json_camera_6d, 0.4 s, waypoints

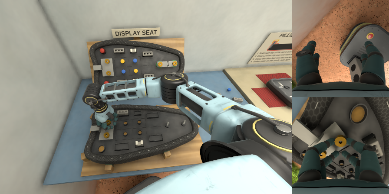R -186 140 619, 7 68 73, 54 -65 54, 23, tips 18 -20 131, 19 20 131, -19 11 130, -19 -11 130. L -285 789 599, 0 64 77, 54 -64 54, 112, tips 19 66 131, 19 -66 131, -19 -66 131, -19 66 131. Base. Head -29 50. Camera 1451, 0 -64 -77
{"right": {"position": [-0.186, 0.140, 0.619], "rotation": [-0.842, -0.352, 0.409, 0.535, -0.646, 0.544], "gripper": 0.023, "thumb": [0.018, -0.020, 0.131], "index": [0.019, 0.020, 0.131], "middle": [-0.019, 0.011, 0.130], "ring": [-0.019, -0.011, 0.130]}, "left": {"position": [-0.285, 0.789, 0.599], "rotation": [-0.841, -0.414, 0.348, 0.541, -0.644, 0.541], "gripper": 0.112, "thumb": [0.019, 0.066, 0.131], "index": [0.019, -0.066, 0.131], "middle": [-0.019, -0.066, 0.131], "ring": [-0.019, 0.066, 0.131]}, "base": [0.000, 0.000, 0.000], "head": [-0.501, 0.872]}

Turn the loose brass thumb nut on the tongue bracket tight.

{"right": {"position": [-0.183, 0.133, 0.624], "rotation": [-0.996, 0.033, 0.079, 0.026, -0.764, 0.645], "gripper": 0.030, "thumb": [0.018, -0.024, 0.131], "index": [0.019, 0.024, 0.131], "middle": [-0.019, 0.013, 0.129], "ring": [-0.019, -0.013, 0.129]}, "left": {"position": [-0.285, 0.789, 0.599], "rotation": [-0.841, -0.415, 0.347, 0.541, -0.643, 0.542], "gripper": 0.112, "thumb": [0.019, 0.066, 0.131], "index": [0.019, -0.066, 0.131], "middle": [-0.019, -0.066, 0.131], "ring": [-0.019, 0.066, 0.131]}, "base": [0.000, 0.000, 0.000], "head": [-0.501, 0.872]}
